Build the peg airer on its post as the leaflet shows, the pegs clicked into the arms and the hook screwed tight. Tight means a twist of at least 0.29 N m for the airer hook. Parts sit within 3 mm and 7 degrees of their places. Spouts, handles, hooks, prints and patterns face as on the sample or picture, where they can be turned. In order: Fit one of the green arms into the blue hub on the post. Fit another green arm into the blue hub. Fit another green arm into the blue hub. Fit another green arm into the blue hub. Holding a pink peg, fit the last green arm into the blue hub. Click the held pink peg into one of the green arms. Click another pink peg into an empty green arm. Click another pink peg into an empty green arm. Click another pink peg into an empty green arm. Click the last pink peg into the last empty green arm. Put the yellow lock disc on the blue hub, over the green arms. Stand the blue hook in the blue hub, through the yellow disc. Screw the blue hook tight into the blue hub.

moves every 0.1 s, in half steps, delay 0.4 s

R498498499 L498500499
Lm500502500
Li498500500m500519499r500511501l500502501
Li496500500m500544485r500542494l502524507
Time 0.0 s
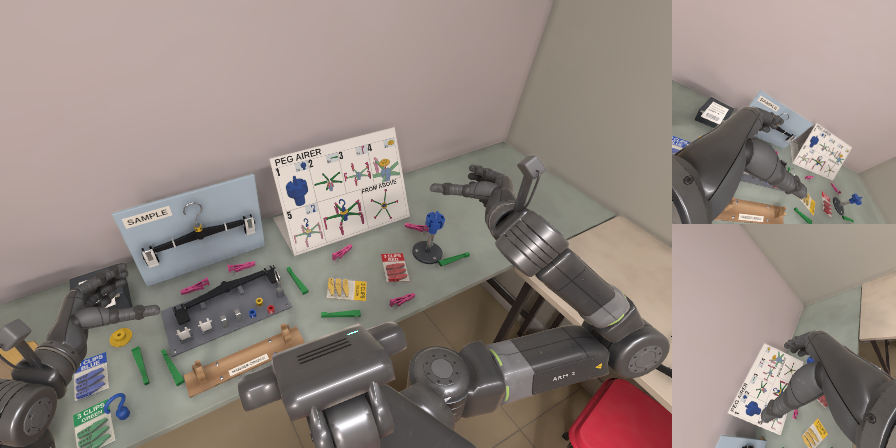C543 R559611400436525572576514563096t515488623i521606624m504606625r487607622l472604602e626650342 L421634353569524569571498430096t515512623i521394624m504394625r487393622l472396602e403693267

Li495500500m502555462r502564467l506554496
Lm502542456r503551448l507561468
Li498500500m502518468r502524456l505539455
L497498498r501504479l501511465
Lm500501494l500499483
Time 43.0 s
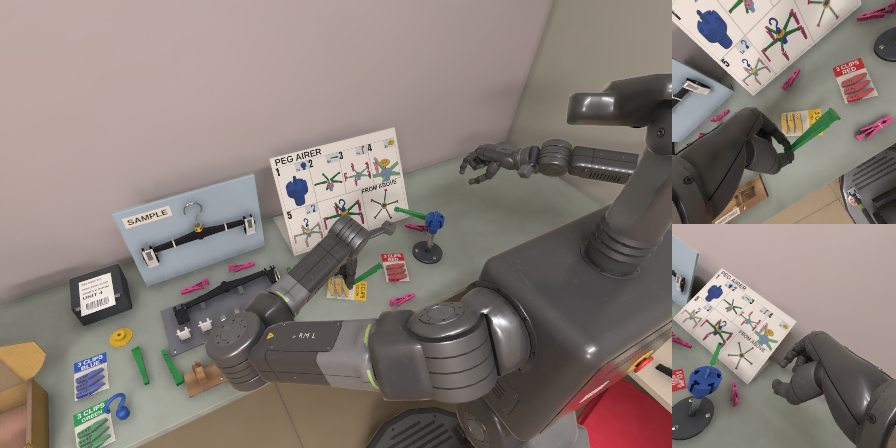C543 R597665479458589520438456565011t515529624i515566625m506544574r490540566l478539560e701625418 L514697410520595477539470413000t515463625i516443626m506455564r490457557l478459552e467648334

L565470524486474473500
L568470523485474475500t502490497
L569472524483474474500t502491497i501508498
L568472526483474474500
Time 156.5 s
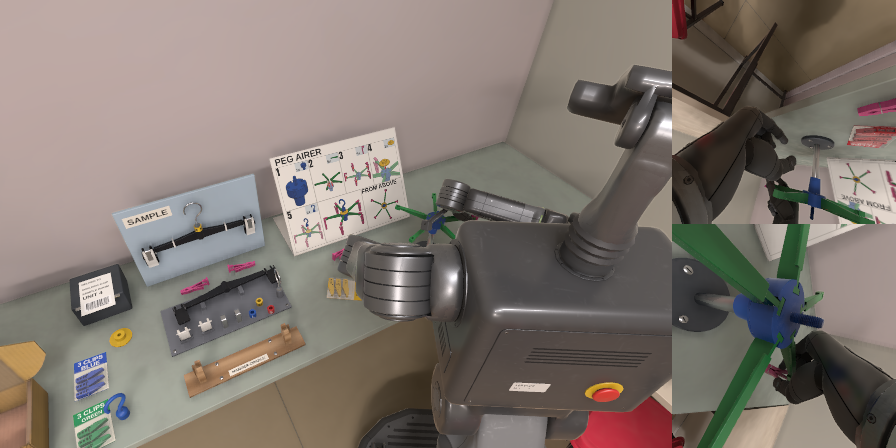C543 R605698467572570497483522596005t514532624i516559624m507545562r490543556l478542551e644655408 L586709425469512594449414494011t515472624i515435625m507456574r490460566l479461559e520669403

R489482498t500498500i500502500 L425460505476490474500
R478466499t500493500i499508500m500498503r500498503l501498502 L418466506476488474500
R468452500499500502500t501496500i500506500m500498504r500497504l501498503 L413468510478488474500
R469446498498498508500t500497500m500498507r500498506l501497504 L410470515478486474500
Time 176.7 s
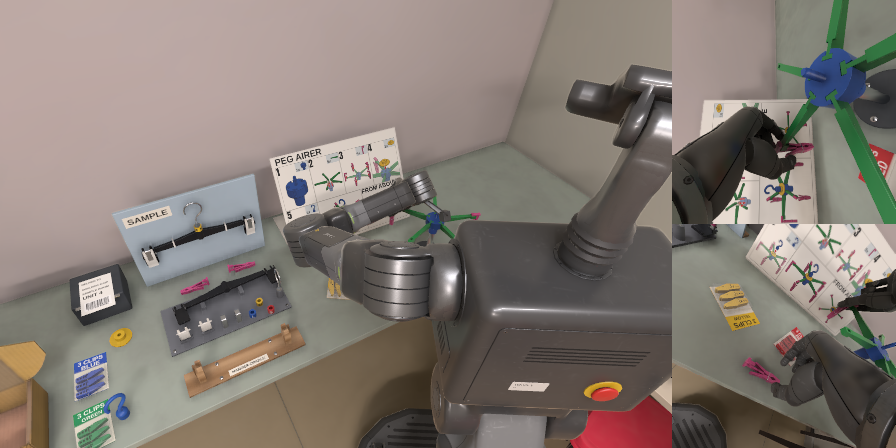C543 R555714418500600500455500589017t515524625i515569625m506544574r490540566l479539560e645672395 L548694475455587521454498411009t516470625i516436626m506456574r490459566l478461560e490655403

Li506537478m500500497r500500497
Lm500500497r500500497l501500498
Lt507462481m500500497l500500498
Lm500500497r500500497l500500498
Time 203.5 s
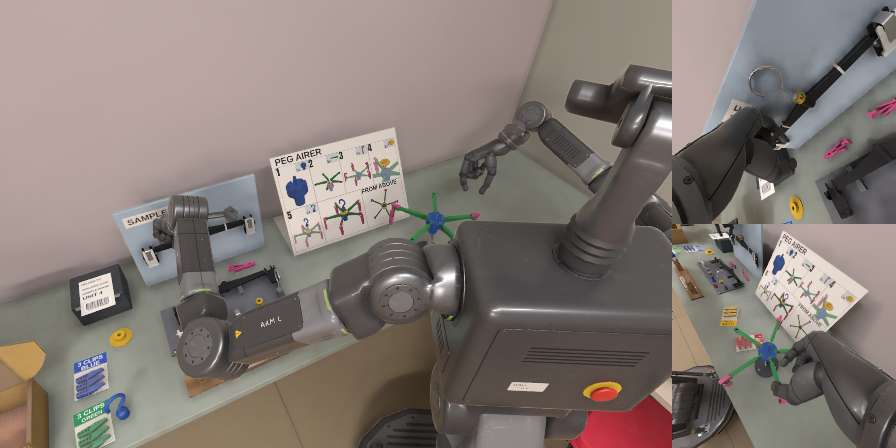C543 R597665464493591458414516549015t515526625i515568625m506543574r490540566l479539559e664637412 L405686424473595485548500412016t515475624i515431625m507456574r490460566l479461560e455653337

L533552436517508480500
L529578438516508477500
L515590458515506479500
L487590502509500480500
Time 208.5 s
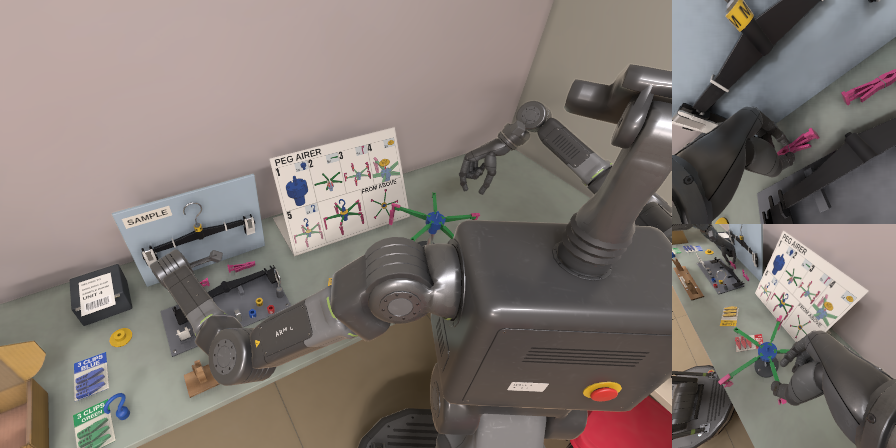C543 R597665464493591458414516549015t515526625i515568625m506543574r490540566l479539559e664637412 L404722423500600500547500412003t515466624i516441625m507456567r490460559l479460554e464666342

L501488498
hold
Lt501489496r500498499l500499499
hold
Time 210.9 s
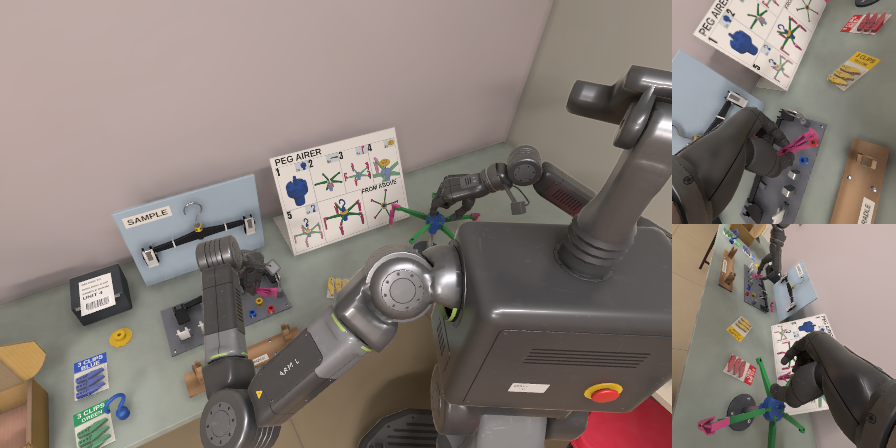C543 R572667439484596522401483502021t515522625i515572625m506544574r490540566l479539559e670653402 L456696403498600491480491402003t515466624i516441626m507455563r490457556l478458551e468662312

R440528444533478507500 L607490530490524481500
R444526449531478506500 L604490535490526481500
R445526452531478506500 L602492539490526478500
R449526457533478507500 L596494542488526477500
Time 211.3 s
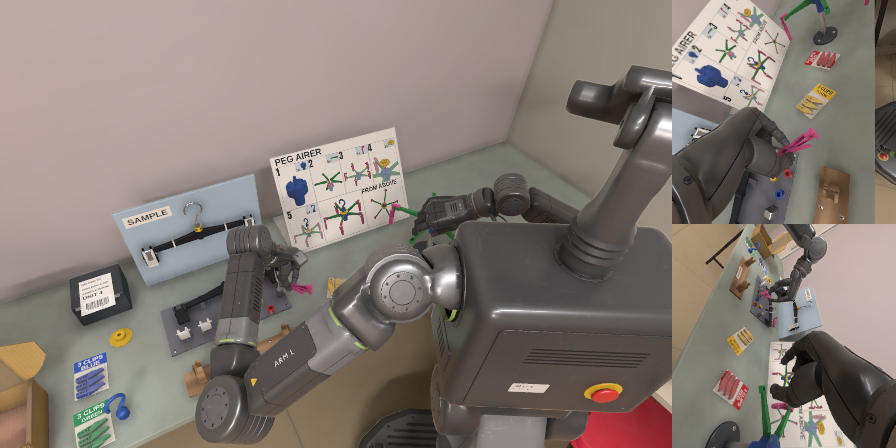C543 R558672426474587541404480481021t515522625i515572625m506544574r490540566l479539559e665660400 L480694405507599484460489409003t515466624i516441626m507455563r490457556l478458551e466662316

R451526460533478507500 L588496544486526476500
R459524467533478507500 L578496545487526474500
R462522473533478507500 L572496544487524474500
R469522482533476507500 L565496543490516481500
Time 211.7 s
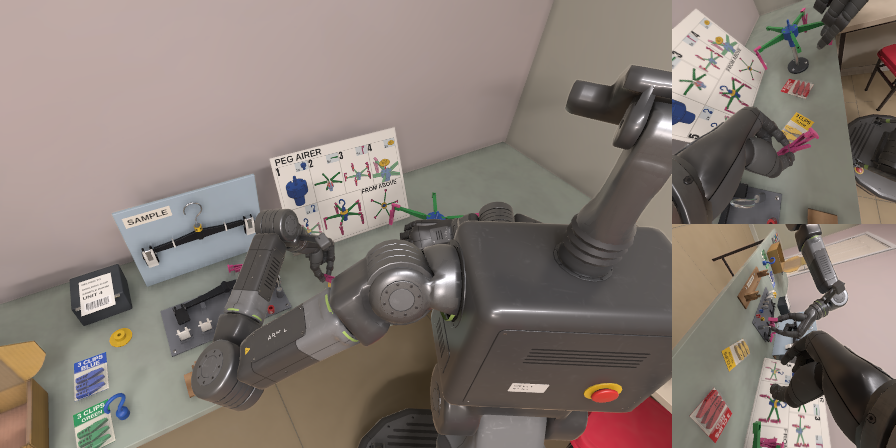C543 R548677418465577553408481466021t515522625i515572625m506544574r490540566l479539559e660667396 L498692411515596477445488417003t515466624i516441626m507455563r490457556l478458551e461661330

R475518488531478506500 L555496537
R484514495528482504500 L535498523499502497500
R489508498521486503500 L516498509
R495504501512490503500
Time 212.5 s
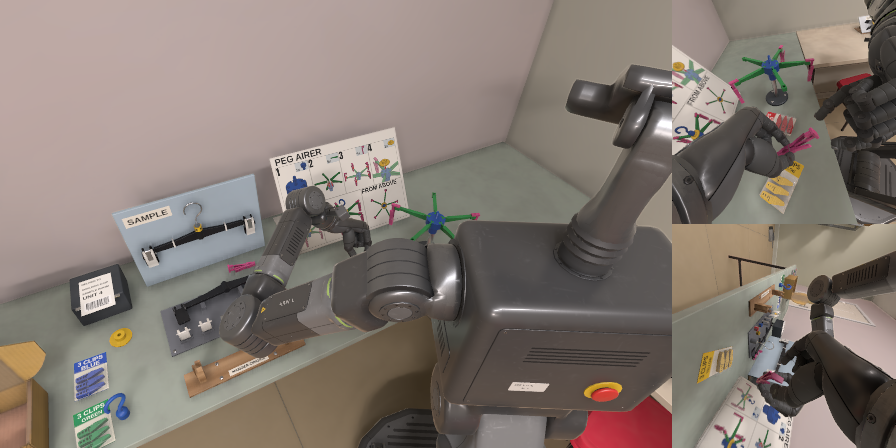C543 R533684410442547566423495436021t515522625i515572625m506544574r490540566l479539559e656670394 L521691424527588461427493432003t515466624i516441626m507455563r490457556l478458551e465666357

hold
hold
hold
R502498501
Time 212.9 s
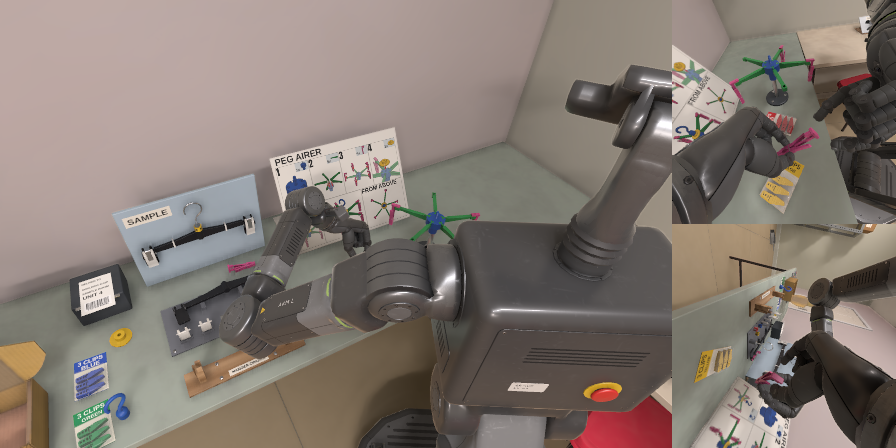C543 R533684410440546566425496435021t515522625i515572625m506544574r490540566l479539559e656669395 L521691424528588462427493432003t515466624i516441626m507455563r490457556l478458551e465666357

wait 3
R498504508499502502500
R492510514498502503500
R490512517498502503500
R488512516498502503500
R488510516
R487512515
R487510515
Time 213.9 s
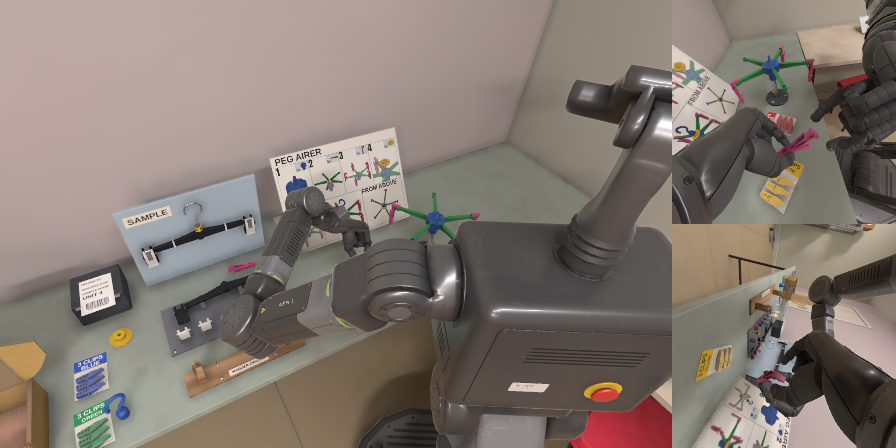C543 R533685411441546566424495435021t515522625i515572625m506544574r490540566l479539559e656669395 L521691424528588462427493432003t515466624i516441626m507455563r490457556l478458551e465666356

R489508515
R494504510
hold
R500500500
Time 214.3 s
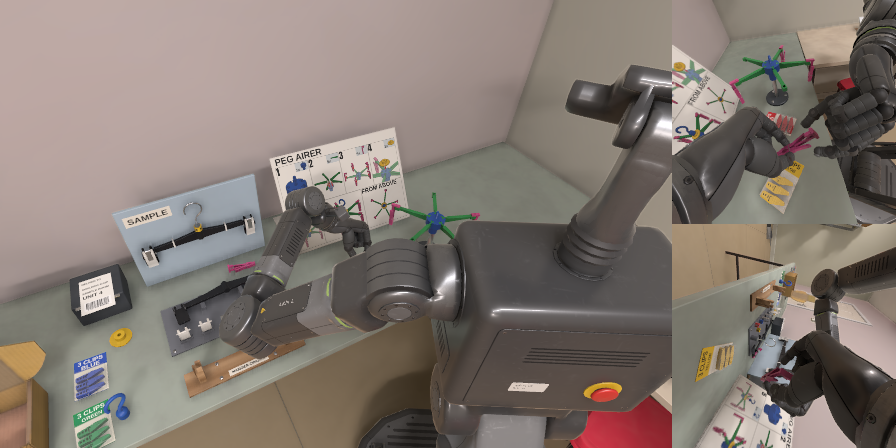C543 R530688415441546566423493436021t515522625i515572625m506544574r490540566l479539559e653670396 L521691424528588462427493432003t515466624i516441626m507455563r490457556l478458551e465666356

hold
Rt500506500i500495500
hold
Rt500506500i500495500
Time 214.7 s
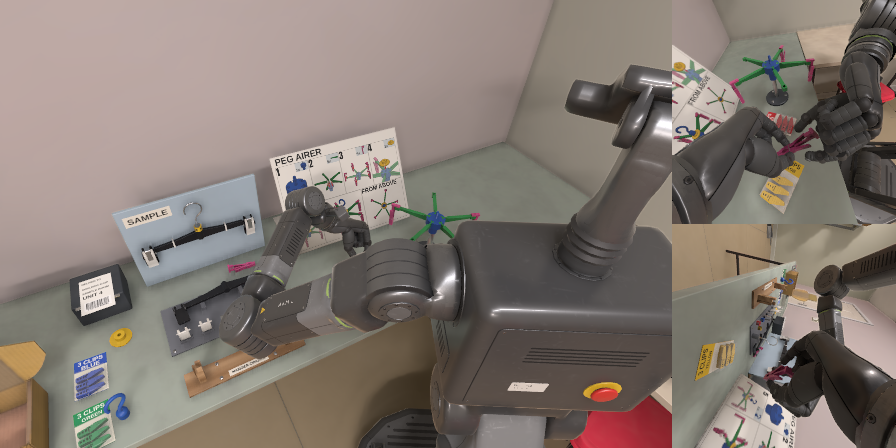C543 R528689417441546566423493436021t515522625i515572625m506544574r490540566l479539559e652669397 L521691424528588462427493432003t515466624i516441626m507455563r490457556l478458551e465666356

Rt500505500i500495500
Rt500505500i500495500
Rt500504500i500494500
Ri500494500
Rt500504499i500496499
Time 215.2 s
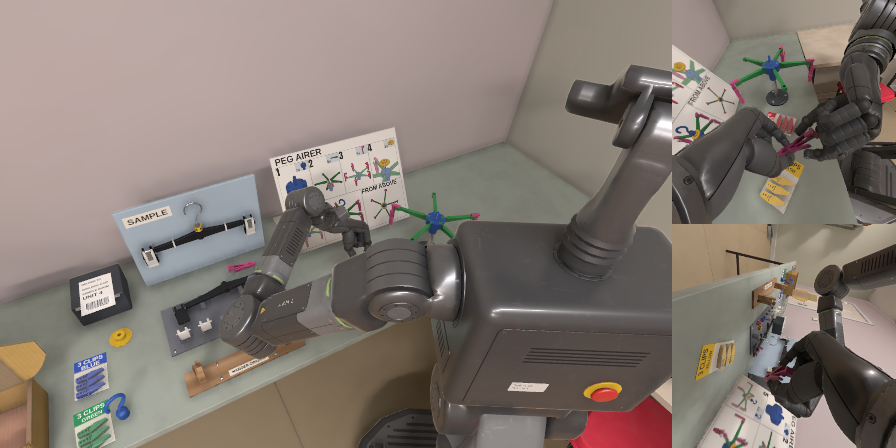C543 R527689417441546566423493436013t515528625i516567626m506544574r490540566l479539559e651669397 L521691424528588462427493432003t515466624i516441626m507455563r490457556l478458551e465666356

Rt500508497i501493497m500500498r500500498l500500499
Rt501513496i502489496m500500497r500500497l500500497
hold
Rm500500497r500500497l501500497
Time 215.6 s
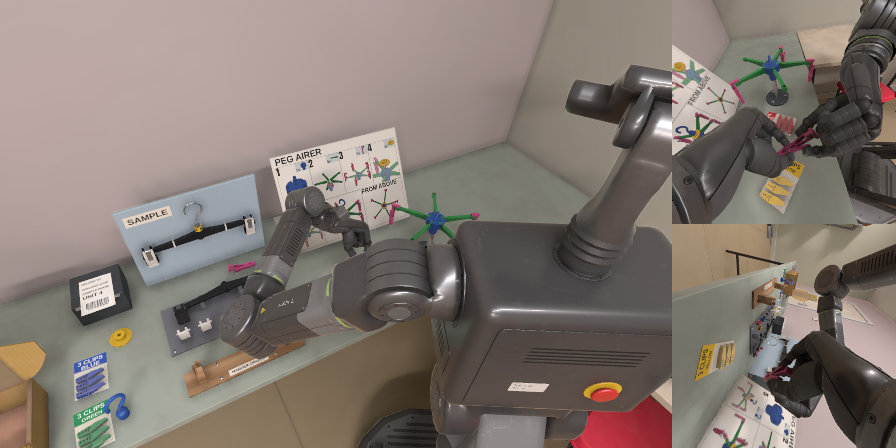C543 R527689417441546566423493436008t515530625i515563626m506544574r490540566l479539559e651669397 L521691424528588462427493432003t515465624i516441626m507455563r490457556l478458551e465666356

R503498499m500500497r500500497l501501498
Rm500500497l501501498
Rm500500497r500500497l500500498
hold
Rm500500497r500501497l500500498
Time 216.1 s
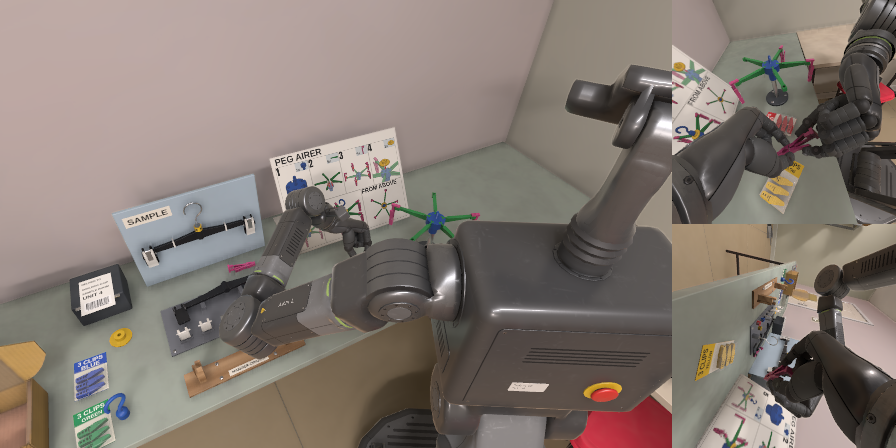C543 R527689417441546566423493436006t515532624i516562625m506544571r490540563l479539556e651669397 L521691424528588462427493432003t515466624i516441626m507455563r490457556l478458551e465666356

hold
Rm500500497l500501498
Rt501514496i502486496r499501499 Lt501492498i501508498
Rt502523492i503477491m500501498r499502499 Lt500497499i500503499
Rt503527489i505473488l500501500 Lt500501500i500499500
Rt503528489i505472488 Lt500501500
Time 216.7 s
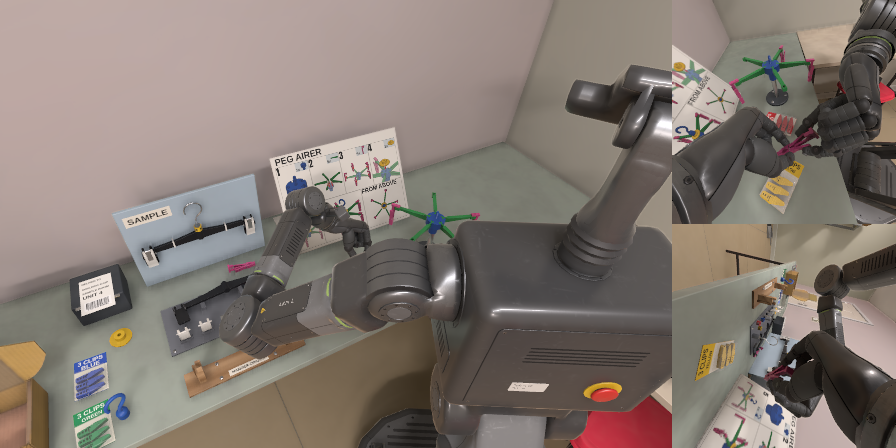C543 R528689417441546566423493436007t515532624i516562625m506544566r490541558l479540552e651669397 L521691424528588462427493432003t515466624i516441626m507455563r490457556l478458551e465666356

Rr500501499 Lt500502500i500498500
Lt500502500i500498500
Rm500500499 Lt500506500i499494500m500500502r500501501l500501501
Lm500499504r500500503l501503503
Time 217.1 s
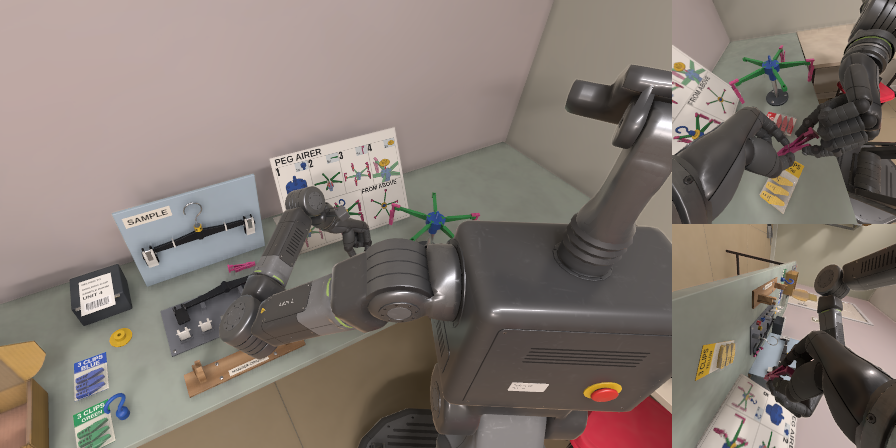C543 R528689417441546566423493436006t515533624i515562625m506545563r490542557l478541551e651669397 L521691424528588462427493432004t515466624i515440626m507455563r490457556l478458551e465666356

Lm500501505r500501504l500501504
Lm499502507r500502507l501502504
Lm499501504l501501505
Rt505528489i503473488l500500499 Lm499499503r500500503
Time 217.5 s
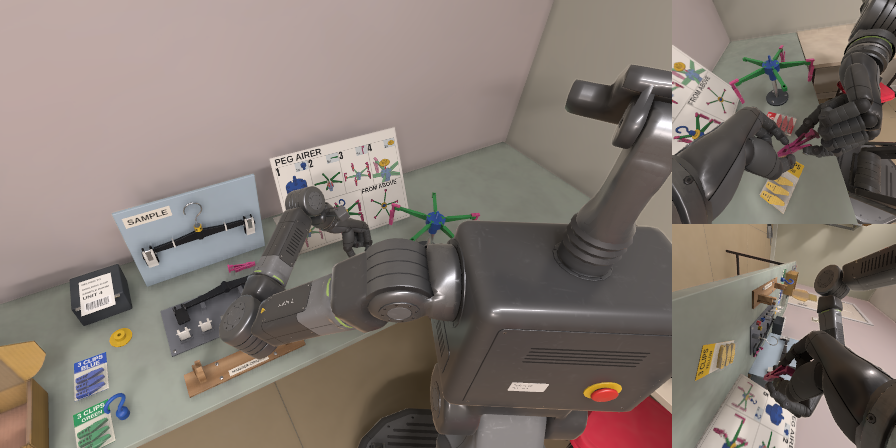C543 R528689417441546566423493436006t514533624i517561625m506545563r490543556l478542551e651669397 L521691424528588462427493432011t515471624i515435626m507455564r490457556l478458551e465666356

L503496499m500500502r500500502l500500503
L501490503m500500502r500500502
R503498499498500499500 L496480507m500500502
R503496499493506500500 L493470512m500500502r500501501
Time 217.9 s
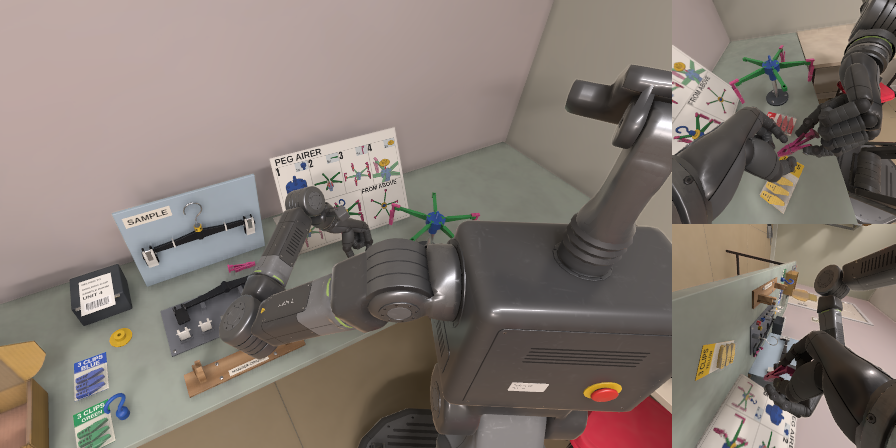C543 R528689417441546566423493436006t514533624i517561625m506545562r490543556l478542551e652669397 L521691424528588462427493432014t515473624i515432626m506456570r490459563l479461557e465666356

R502492501488512500500 L489464515500498500500t500502500i500499499r500501501l501500501
R503490502481522501500 L489466512500490500500
R507486504477526500500 L486476508501480503500m500500501
R512488507474530501500 L480480507502470504500i500499500
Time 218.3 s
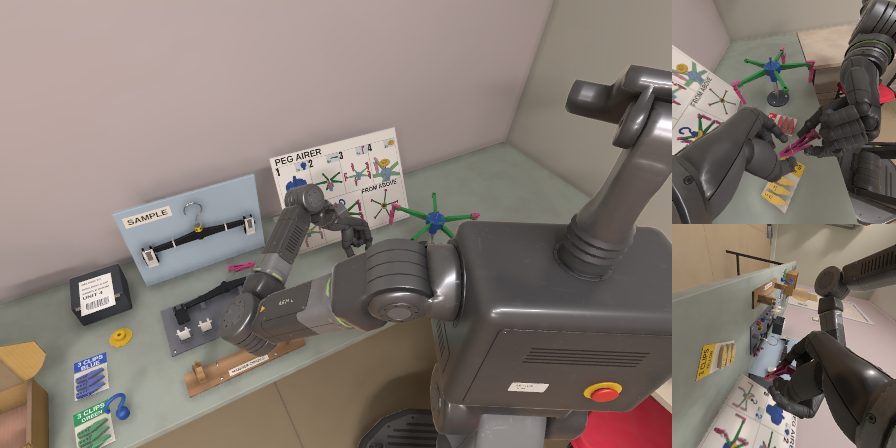C543 R528689417441547566423493436006t515532624i516561625m506545562r490543556l478542550e652669397 L521689425528588462427493432014t515473624i515432626m506456572r490459565l478461559e465666357

R516488512474530501500 L467480509501464505500
R519492516471530502500 L455478511501462505500
R521490519471532502500t505528488 L442480513501462505500
R526494522472532500500 L432482514501462505500
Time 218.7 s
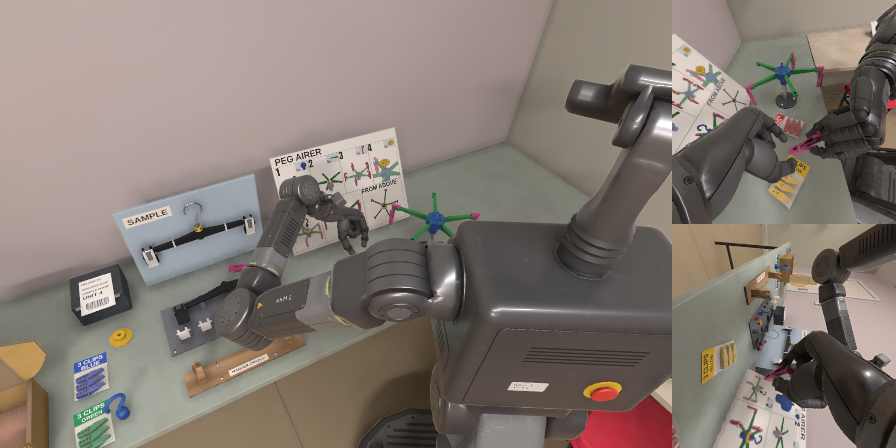C543 R529688418451556567415485450006t515532624i516561625m506545562r490543556l478542550e649674392 L518684427530588464433493426016t515475624i515431625m506456574r490460566l479461560e463663358

R528494523474530501500 L424484516501462505500
R530494524474530501500 L420484518501464505500
R532496525472530500500 L416484518501464505500
R532496528472530500500 L413486519503464506500
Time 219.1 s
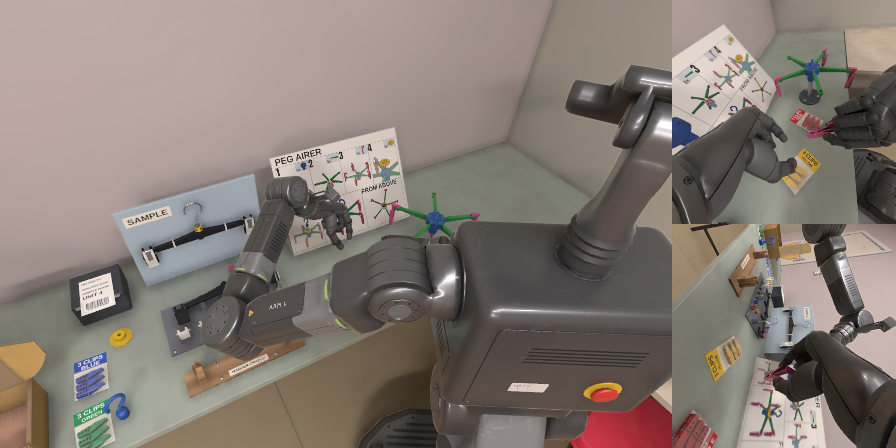C543 R533687421464568564407477472006t516533624i516561625m506545562r490543556l478542550e646680385 L508680429535590474455492411017t515475624i515431625m506456574r490460566l479461560e460660352

R532498528472530500500 L411488518503464506500
R532498528474532501500 L408490519501464505500
R532498528474530501500 L408492519501466505500
R532500528472530500500 L410494520502466504500
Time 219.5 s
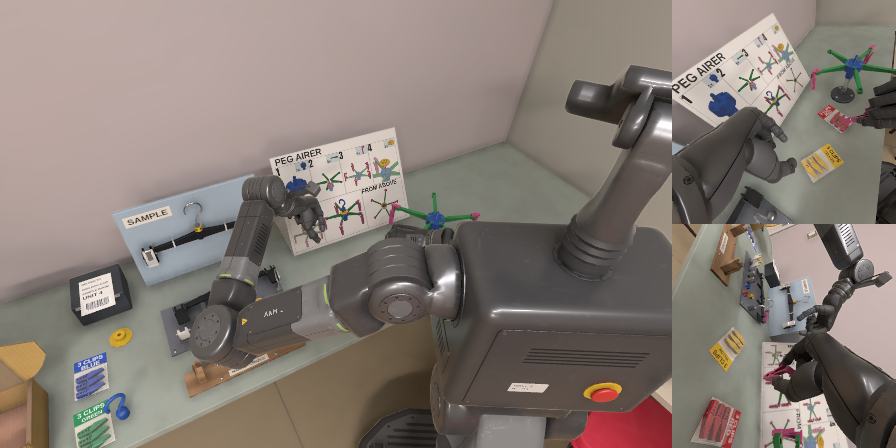C543 R539687426476579556404474496005t517533624i516562625m506545562r490543556l478542550e643683382 L492677433538591484478492403017t515475624i515431625m506456574r490460566l479461560e457657346

R531500527472530500500 L411496518501464505500
R528500523472530500500t502527489 L414496517501464505500
R526502522474530501500e483494513 L417496516501464505500
R523502520472530500500e490488524 L419498516503464506500
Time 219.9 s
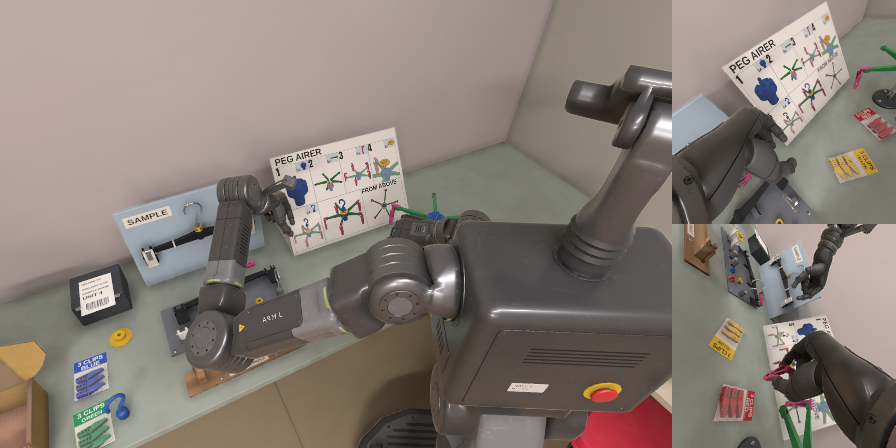C543 R544687430485588546405475518005t517533624i516562625m506545562r490543556l478542550e640684380 L476676436538592493500493400017t515475624i515431625m506456574r490460566l479461560e456656342

R521502519473530498500e490486524 L426502515503462506500
R518502517472530500500e488482525 L435504513503462506500
R514504515474530501500e490482524 L443506511501462505500
R508502509478526501500e490484522 L456506509501462505500
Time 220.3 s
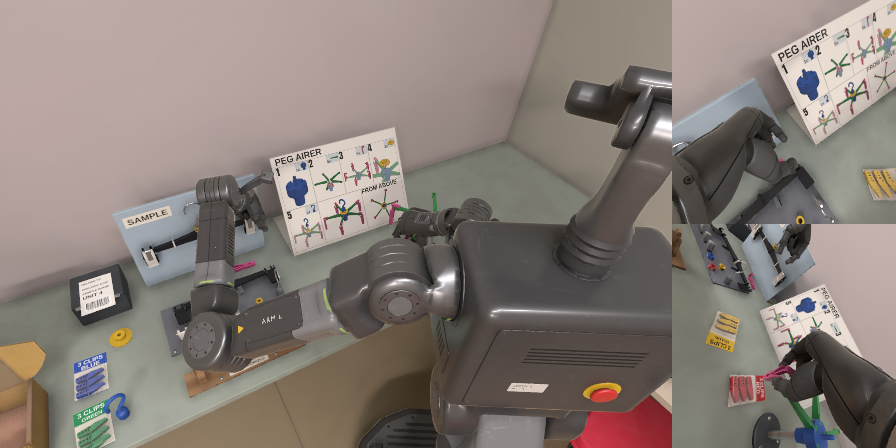C543 R550688435494596529412481544005t517533624i516562625m506545562r490543556l478542550e637683381 L456675440535594505527495404017t515475624i515431625m506456574r490460566l479461560e456655342

R506502506482520499500e492484518 L465508508501462505500
R503500502489510498500e495490513 L481510505501468505500
R502500501496504500500 L492508502502474504500
L500504500501486503500
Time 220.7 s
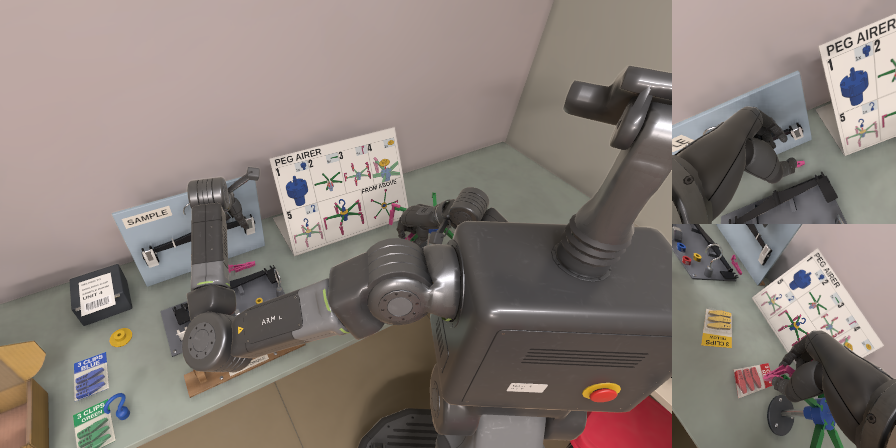C543 R553689437498599511423491563005t517533624i516562625m506545562r490543556l478542550e636680386 L443677443529595514551497414017t515475624i515431625m506456574r490460566l479461560e456655342

L501500498
R503498499 L501500498500498500500
Rt501527489
hold
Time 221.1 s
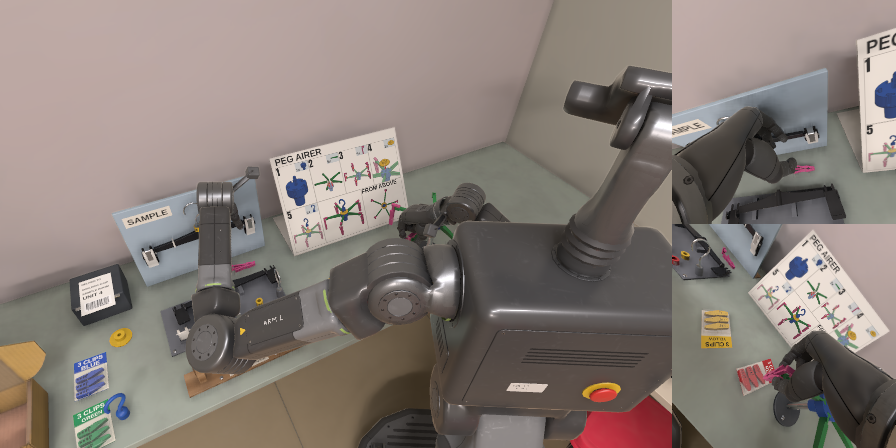C543 R554690438499600505427496569005t517533624i516562625m506545562r490543556l478542550e635678388 L438679444523595521567500426017t515475624i515431625m506456574r490460566l479461560e457657342

hold
hold
Rt503531486i506468484
R503500499501496498500t504537481i507462479
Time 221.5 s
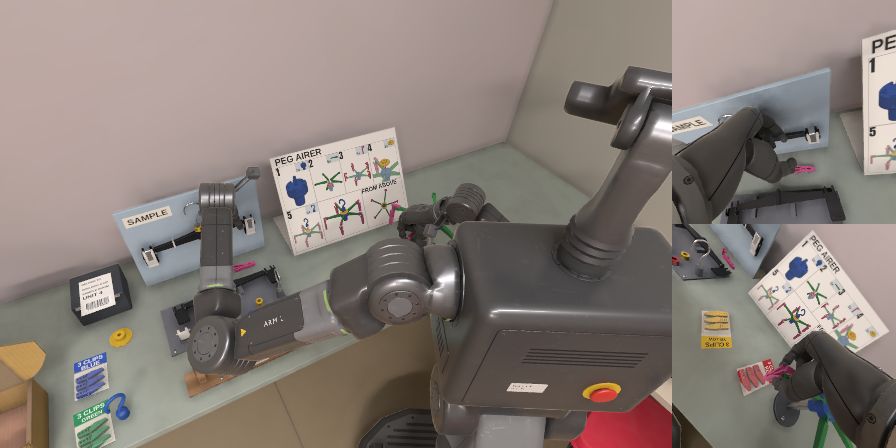C543 R554689438499600505427496569005t516533624i516562625m506545562r490543556l478542550e635678388 L438679444523595521569500427017t515475624i515431625m506456574r490460566l479461560e457657341

R504504500501492498500t504538480i508462478
R504508500501492498500i508461478
R503510502
R500510500
R500510500
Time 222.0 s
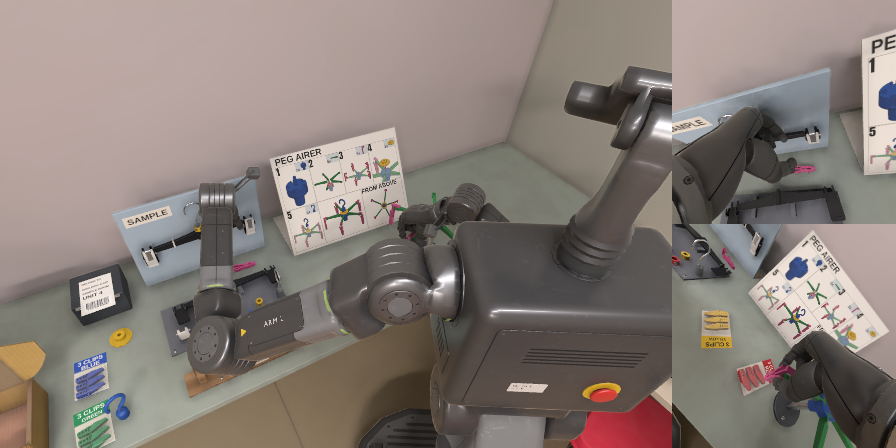C543 R554690438499600505427496568005t516533624i516562625m506545562r490543556l478542550e635678388 L438679444523595521568500427017t515475624i515431625m506456574r490460566l479461560e457657341

R503512499
R503512499
R503512499
R502510501
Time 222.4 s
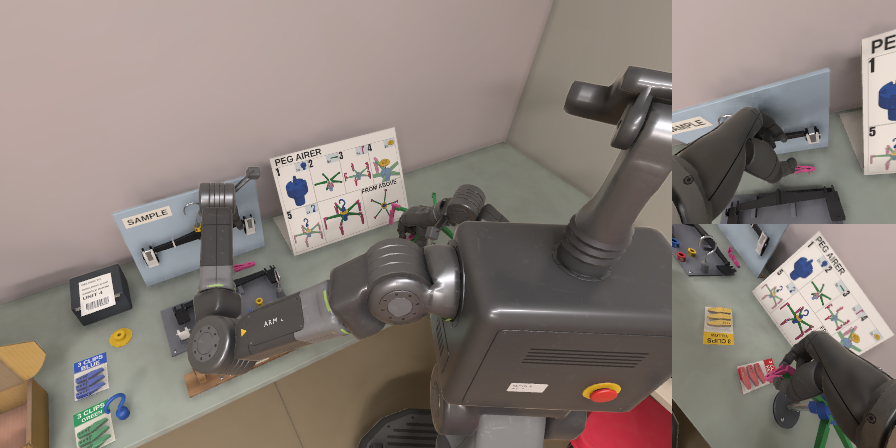C543 R554691438500600506424496565005t515534624i515562625m506545562r490543556l478542550e636678388 L438679444523595521568500427017t515475624i515431625m506456574r490460566l479461560e457657341

R502510501
R503512499
R503512499
R504512500
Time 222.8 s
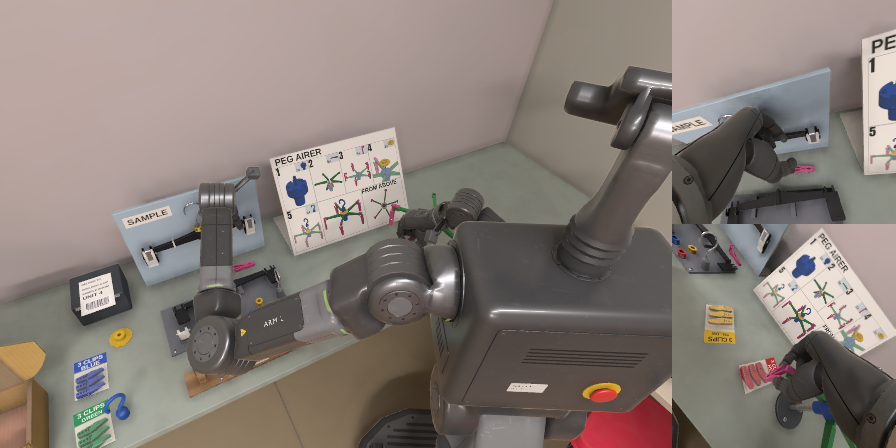C543 R554694438500600506424496565005t515534624i515562625m506545562r490543556l478542550e636679387 L438679444523595521568500427017t515475624i515431625m506456574r490460566l479461560e457657341

R503512502
R503516502
R504520500
R504524500
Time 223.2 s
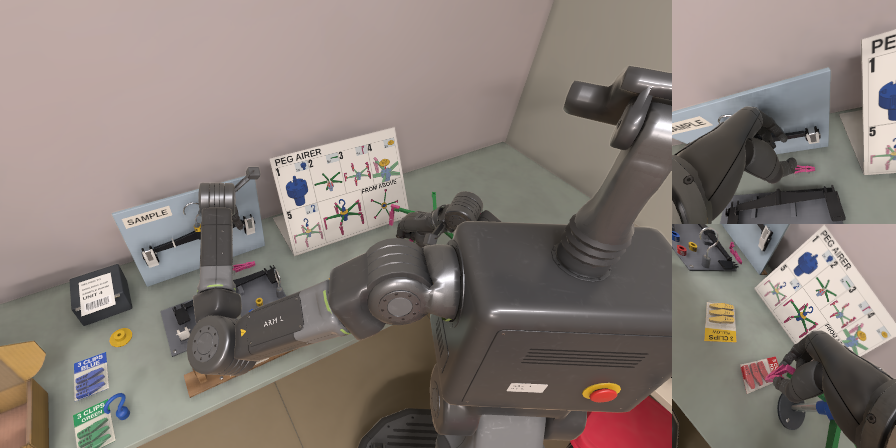C543 R554696438500600506424496565005t515534624i515562625m506545562r490543556l478542550e637680386 L438679444523595521568500427017t515475624i515431625m506456574r490460566l479461560e457657341

R504526500
R504530500
R506534501
R502500504498500499500
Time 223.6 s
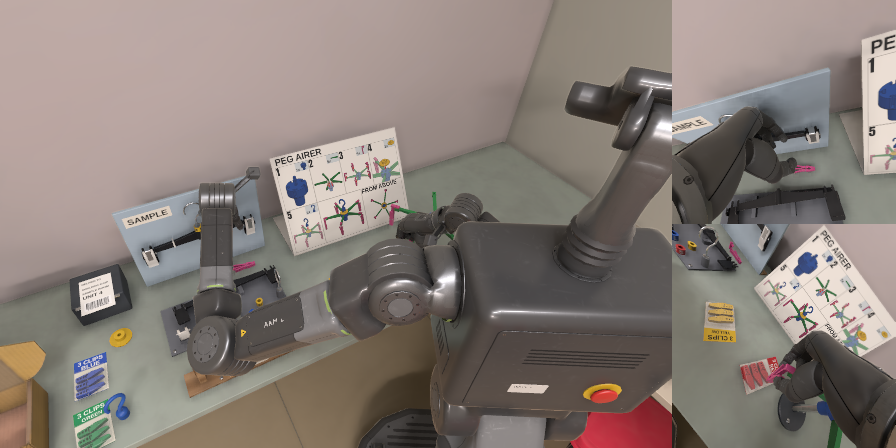C543 R554697438499600506424495565004t515535624i515562625m506545562r490543556l478542550e637680386 L438679444523595521568500427017t515475624i515431625m506456574r490460566l479461560e457657341

R503498502
hold
hold
hold
